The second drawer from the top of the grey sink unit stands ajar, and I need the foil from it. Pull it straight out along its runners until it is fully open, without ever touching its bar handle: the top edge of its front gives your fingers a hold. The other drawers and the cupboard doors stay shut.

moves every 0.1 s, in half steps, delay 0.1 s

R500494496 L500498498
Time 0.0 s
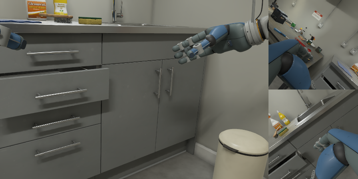C516 R545528475412546488491508599154t526483696i537667699m507668700r478668694e693448403 L424511354501529596600508496154t526517696i537333699m507332700r478331694e416406267

Rt511506502i500505498m500501500
Rt559542501i503524489m500514498r499506498
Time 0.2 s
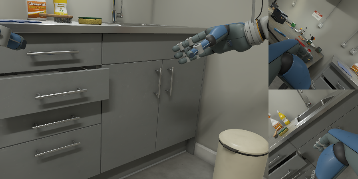C516 R545528475412546488491508599154t529484697i537668698m507668700r478668694e693448403 L424511354501529596600508496154t526517696i537333699m507332700r478331694e417406267

Rt592589479i506545473m500536493r498519493 L499498496
Rt580628447i509553461m501554481r494546477
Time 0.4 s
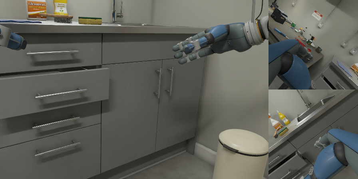C516 R545528475412546488491508599138t587523697i540689689m507685698r477676691e693448403 L424511354501529596600508496154t526517696i537333699m507332700r478331694e417406267

Rt516635426i507536471m501557468r494546474
Rt471596443m501531479r494537473
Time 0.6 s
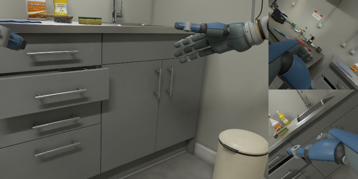C516 R545528475412546489491508599080t630616647i545718667m508726680r473712673e693448403 L424511354501529596600508496154t526517696i537333699m507332700r478331694e417406267

Rt470544474i501508491m500519482r497514487
Rt485511495i500501497m500506493
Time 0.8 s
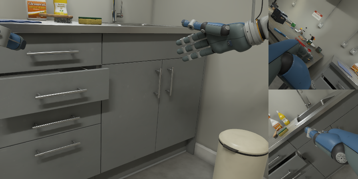C516 R545528475412546488491508599045t600660622i546723662m508739669r470727661e693448403 L424511354501529596600508496154t526517696i537333699m507332700r478331694e417406267

Rt499500501i498473515m500487509r501493506
Rt504496503i496436517m500443526r503464520
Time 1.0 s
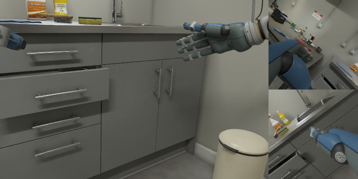C516 R545528475412546488491508599042t598660622i546716668m508739668r470725662e693448403 L424511354501529596600508496154t526517696i537333699m507332700r478331694e417406267

Rt505494504i496418503m501411517r505430518
Rt505494504i497439487m501421498r505425504
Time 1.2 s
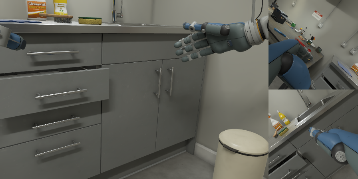C516 R545528475412546488491508599000t602657625i542657680m508683690r473686681e693448403 L424511354501529596600508496154t526517696i537333699m507332700r478331694e417406267

Rt506496501i499472488m500456491r503445491
Rt504498499r501473492
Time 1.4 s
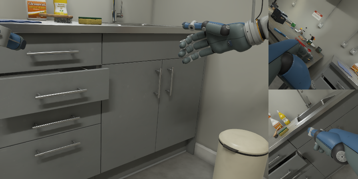C516 R545528475412546488491508599000t604654627i541631668m509642681r476640675e693448403 L424511354501529596600508496154t526517696i537333699m507332700r478331694e417406267

Rt502498500m500493496r500488496
Rt500499501r500494496
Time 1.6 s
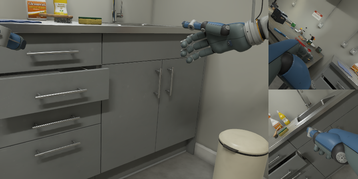C516 R545528475412546488491508599000t606653626i541630668m508638680r476630672e693448403 L424511354501529596600508496154t526517696i537333699m507332700r478331694e416406267

R492496497504500499500
R476498499511500495500
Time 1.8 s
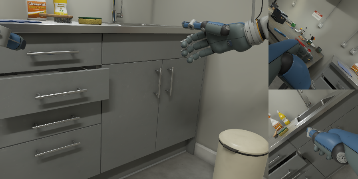C516 R545528475412547489491507599000t606652627i541630668m509635677r476627669e693448403 L424511354501529596600508496154t526517696i537333699m507332700r478331694e416406267

R456500500517498490500
R435504502524498485500
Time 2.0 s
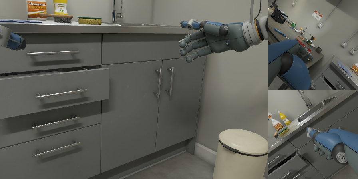C516 R542528475413549490491503600000t606652627i541630668m509635677r476626669e689446406 L424511354501529596600508496154t526517696i537333699m507332700r478331694e417406267

R419506504531498482500
R409512503535498478500
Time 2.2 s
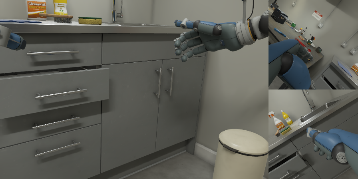C516 R535529476416554494490495599000t606652627i541630668m509635677r476626669e681441411 L424511354501529596600508496154t526517696i537333699m507332700r478331694e416406267

R403514504537498476500
R401516504539498477500
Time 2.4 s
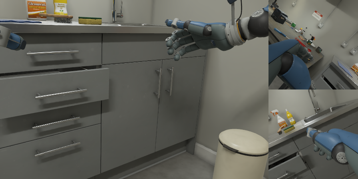C516 R527531477420560500488485598000t606652627i541630668m509635677r476626669e669436416 L424511354501529596600508496154t526517696i537333699m507332700r478331694e417406267

R401518504539498477500
R403520504539498479500
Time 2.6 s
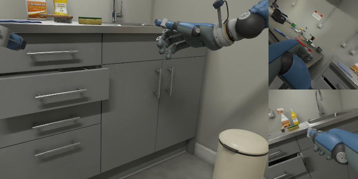C516 R519534478424565507486474596000t606652627i541630668m509635677r476627669e655432421 L424511354501529596600508496154t526517696i537333699m507332700r478331694e417406267

R405522504539498479500
R405524504539498479500
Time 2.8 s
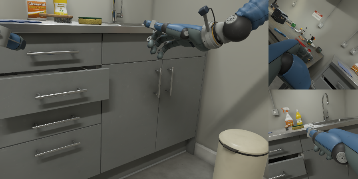C516 R512535479427567512484466593000t606652627i541630668m509635677r476627669e648431423 L424511354501529596600508496154t526517696i537333699m507332700r478331694e417406267

R405526504537498476500
R405526504537498476500
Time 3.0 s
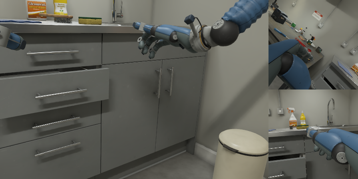C516 R504538480431570520481457588000t606652627i541630668m509635677r476627669e635430425 L424511354501529596600508496154t526517696i537333699m507332700r478331694e417406267

R405528504539498477500
R407530504539498477500
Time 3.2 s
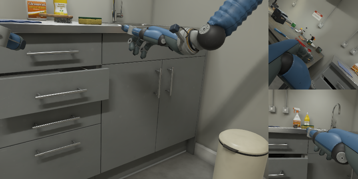C516 R494542481437572529476447581000t606652627i541630668m509635677r476627669e614430425 L424511354501529596600508496154t526517696i537333699m507332700r478331694e417406267

R407534504539498479500
R409534505539498479500
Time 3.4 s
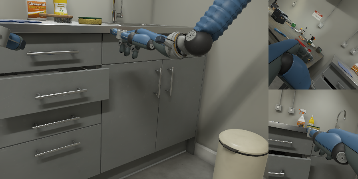C516 R486545482442573537471440574000t606652627i541630668m509635677r476627669e601432424 L424511354501529596600508496154t526517696i537333699m507332700r478331694e417406267

R413534503537498480500e370556478
R419530504535498480500e384560475
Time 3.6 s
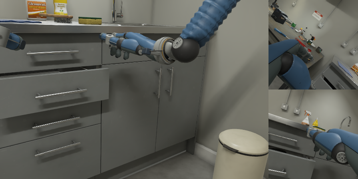C516 R478549482446572544466434567000t606652627i541630668m509635677r476627669e590436422 L424511354501529596600508496154t526517696i537333699m507332700r478331694e417406267

R431526503530500484500
R445522503526500487500
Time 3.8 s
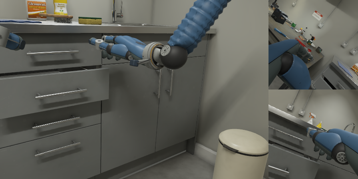C516 R473551483449571549463430562000t606652627i541630668m509635677r476627669e585438421 L424511353501529596600508496154t526517696i537333699m507332700r478331694e417406267

R461518503519500490500
R473510505515500494500
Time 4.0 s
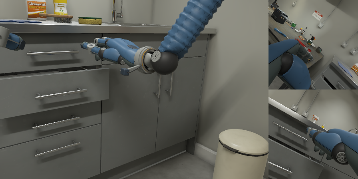C516 R467553484452568555460427555000t606652627i541630668m509635677r476627669e575444418 L424511353501529596600508496154t526517696i537333699m507332700r478331694e417406267

R485504504509500495500
L504496500
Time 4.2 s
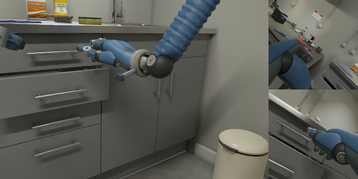C516 R465554484453567558458426553000t606652627i541630668m509635677r476627669e572445417 L424511353501529596600508496154t526517696i537333699m507332700r478331694e417406267

hold
hold
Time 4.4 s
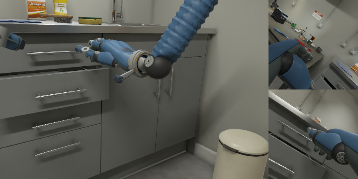C516 R465554484454567558458426552000t606652627i541630668m509635677r476627669e572445417 L424511353501529596600508496154t526517696i537333699m507332700r478331694e417406267

hold
hold
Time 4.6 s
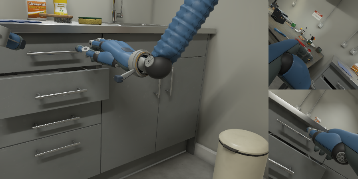C516 R465554484454567558458426552000t606652627i541630668m509635677r476627669e572445417 L424511354501529596600508496154t526517696i537333699m507332700r478331694e417406267

hold
hold
R506494499
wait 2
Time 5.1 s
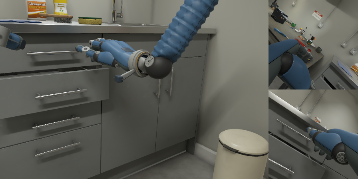C516 R465554484454567558458426552000t606652627i541630668m509635677r476627669e573445417 L424511354501529596600508496154t526517696i537333699m507332700r478331694e417406267

hold
hold
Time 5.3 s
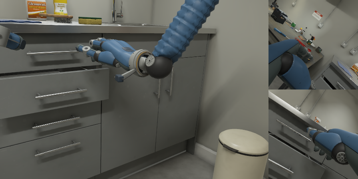C516 R465554484454567558458426552000t606652627i541630668m509635677r476627669e573445417 L424511354501529596600508496154t526517696i537333699m507332700r478331694e417406267

R488512517504500502500
R473528535507500507500
R461540554513502510500
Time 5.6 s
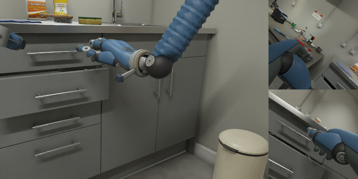C516 R465554485454567558458426552000t606652627i541630668m509635677r476627669e572446417 L424511354501529596600508496154t526517696i537333699m507332700r478331694e417406267

R456540559516502514500
R455532557518500514500
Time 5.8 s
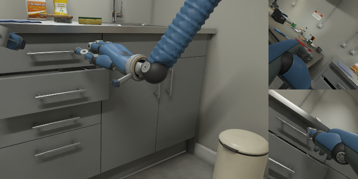C516 R460559491452563561461422549000t606652627i541630668m509635677r476627669e568458415 L424511354501529596600508496154t526517696i537333699m507332700r478331694e417406267

R459528551517500512500 L502496498
R469524540513500510500
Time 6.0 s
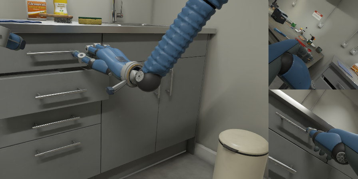C516 R457561495450559563463420547000t606652627i541630668m509635677r476626669e566463415 L424511354501529596600508496154t526517696i537333699m507332700r478331694e417406267

R478524530509500507500
R488528517
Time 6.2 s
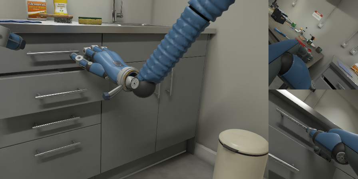C516 R453564500448556565465417543000t606652627i541630668m509635677r476627669e563471412 L424511354501529596600508496154t526517696i537333699m507332700r478331694e417406267

R495530507
R500530502502502502500
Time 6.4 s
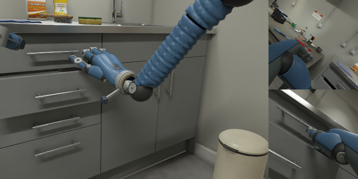C516 R451567502447554566466416542000t606652627i541630668m509635677r476627669e562480410 L424511353501529596600508496154t526517696i537333699m507332700r478331694e417406267

R502526498
R507520493
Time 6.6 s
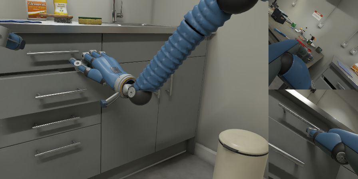C516 R451570502447553566467415541000t606652627i541630668m509635677r476627669e561483408 L424511353501529596600508496154t526517696i537333699m507332700r478331694e417406267

R514510486500500500500
R522502472498500500500
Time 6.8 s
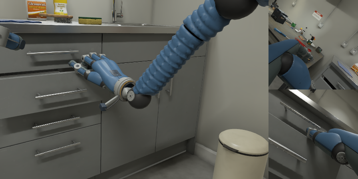C516 R451572502447553567467415541000t606652627i541630668m509635677r476627669e561484408 L424511353501529596600508496154t526517696i537333699m507332700r478331694e417406267

R531496464496500498500
R543494449i500499499
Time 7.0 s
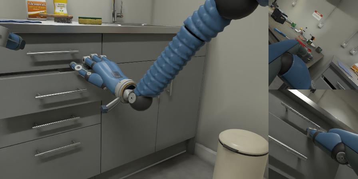C516 R453572500447553567467415541000t606652627i541630668m509635677r476627669e562483409 L424511354501529596600508496154t526517696i537333699m507332700r478331694e417406267

R553494434495500495500r501498500
R565494419495500495500e529448526
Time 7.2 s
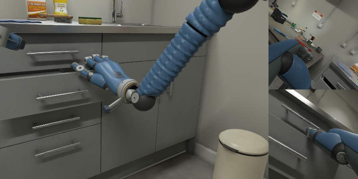C516 R457572495448555566466416543000t606652627i541630668m509635677r476627669e564476412 L424511354501529596600508496154t526517696i537333699m507332700r478331694e417406267

R572494408493500495500i500499499
R577494401493500495500r500498499
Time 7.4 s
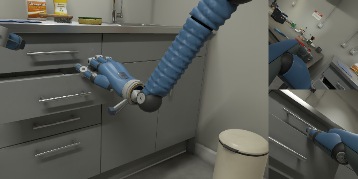C516 R463572488449557565465418544000t606652627i541630668m509635677r477627670e567470415 L424511354502529596600508496154t526517696i537333699m507332700r478331694e417406267

R579494399491500495500
R579494401491498493500
